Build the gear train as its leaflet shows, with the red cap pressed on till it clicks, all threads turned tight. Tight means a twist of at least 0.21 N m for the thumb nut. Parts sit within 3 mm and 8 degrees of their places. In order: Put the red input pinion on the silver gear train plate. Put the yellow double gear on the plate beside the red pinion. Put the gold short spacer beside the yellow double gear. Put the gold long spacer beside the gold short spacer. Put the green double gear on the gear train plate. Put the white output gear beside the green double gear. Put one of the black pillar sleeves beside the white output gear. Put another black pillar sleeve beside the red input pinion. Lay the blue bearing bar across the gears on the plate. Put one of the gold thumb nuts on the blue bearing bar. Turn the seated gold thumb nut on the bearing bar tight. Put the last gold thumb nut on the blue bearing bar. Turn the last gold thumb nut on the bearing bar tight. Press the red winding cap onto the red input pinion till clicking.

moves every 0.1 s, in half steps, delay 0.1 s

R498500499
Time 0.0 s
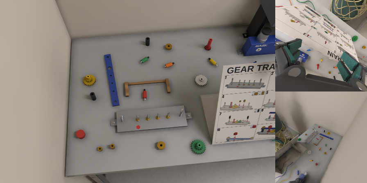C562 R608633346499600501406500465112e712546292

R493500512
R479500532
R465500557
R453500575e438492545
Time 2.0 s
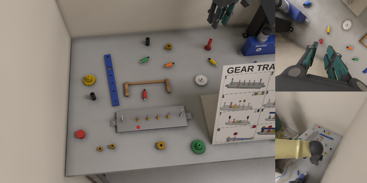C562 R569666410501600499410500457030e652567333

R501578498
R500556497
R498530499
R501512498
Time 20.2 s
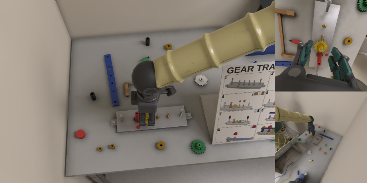C562 R504685328499600500494500400060e608566330

R427472444501564498500e421464458
R424490442500570500500e414470454
R427496444500570500500e416476451
R431498445500570500500e416480448
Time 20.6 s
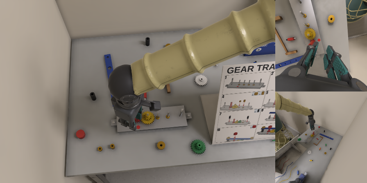C562 R490678317500600500451500413028e593558321

R430504444502572501500e416482445
R425512440502570501500
R428526443499562502500
R442548457499546502500
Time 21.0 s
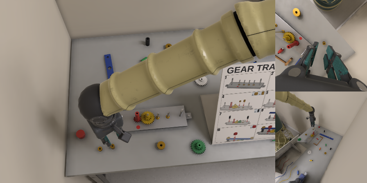C562 R474679305500600501413501451028e574554309

R464562474500528500500e443534478
R483556486502512501500e467532494
R495538496e484520500
R501518498e496510502
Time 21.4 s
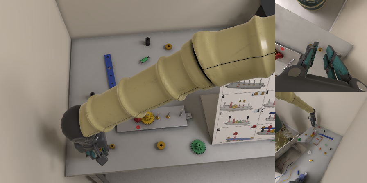C562 R465689298501600500404501473028e561560303

Re502502501
hold
hold
hold
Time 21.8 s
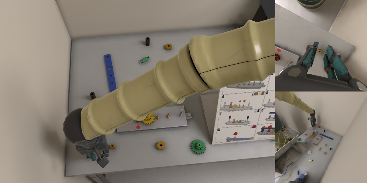C562 R465693297500600500404500473028e560561303

R501510498
R501522498
R500530500
R500530500
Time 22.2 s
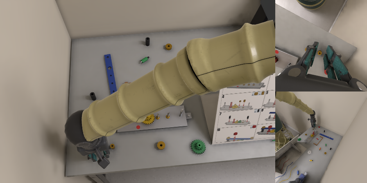C562 R466695297500600500404500473028e559562303

R501524498
R501516498
R500508500
hold
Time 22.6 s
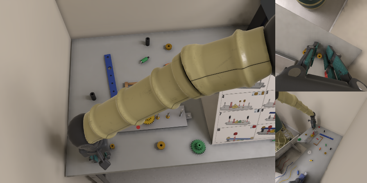C562 R466700297500600500404500473028e557565303

hold
R500498500500500500479
hold
hold
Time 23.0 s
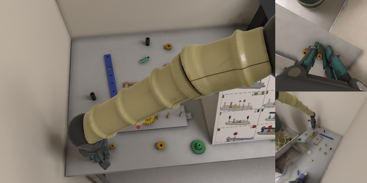C562 R466700297500600500404500473014e557565303

hold
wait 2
R501478498
R503454500500498500500e520476503
R509432505500488500500
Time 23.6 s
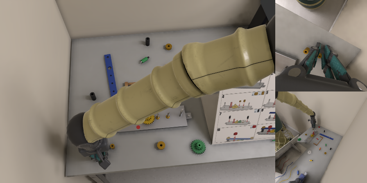C562 R466699297500600500404500473014e558564302

R522422515498474499500
R543428527498456499500
R564446538498442499500e587480549
R573468546500436500500e592498558
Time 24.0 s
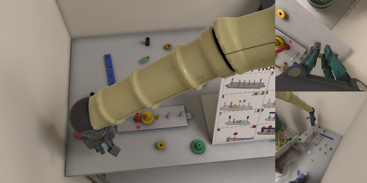C562 R472682301500600501414500449014e568555306

R577488548500434500500e588510557
R575498547500434497500e584514552
R573500546500432497500e582516548
R576502546500432500500e586518546
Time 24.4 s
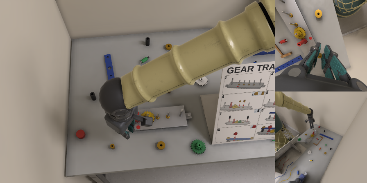C562 R489679312499600501450500414014e588556318

R579502548500434500500e592518542
R582500551500438500500e594520537
R584502549501446498500e593520531
R576508546501462498500
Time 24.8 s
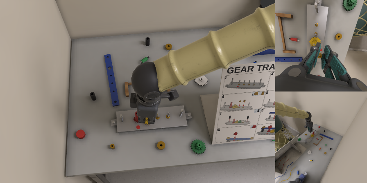C562 R507679323498600501496501400014e609560327

R562514537500480500500
R537520522
R515524510
R505516504
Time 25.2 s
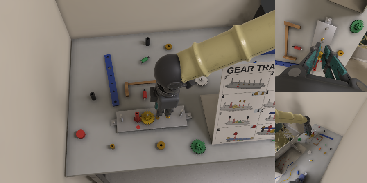C562 R518683330498600501510501400014e622563331

R500504500501500498500
hold
hold
hold
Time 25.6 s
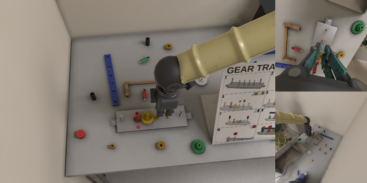C562 R519684330499600501510501400014e622563331

hold
R500502500
R500506500e503510505
R500510500
R500512500
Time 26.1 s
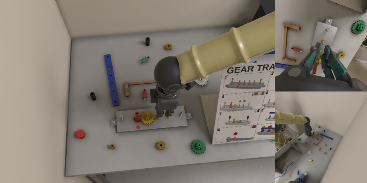C562 R518685330499600501510501400014e622564332

R500510497
R500510497
R500510500
R500510500
